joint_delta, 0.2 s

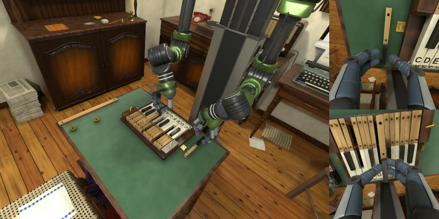R joints -25 -1 112 31 -91 121, 427 -13 888, 5 -7 -100, -2 -100 7, 6, tips 0 -11 144, 12 13 146, -12 13 146. L joints 8 -13 116 41 -105 92, 374 191 840, 0 0 -100, 0 -100 0, 20, tips 0 19 146, 12 -18 147, -12 -18 147. Torso joints 657. Base. Camera 869 364 1397, -58 -47 -66, -70 71 11

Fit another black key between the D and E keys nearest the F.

R440552442474532544494t500527484i500477488m500476488 L500500500500500500499i500501500m500500500 B500500500
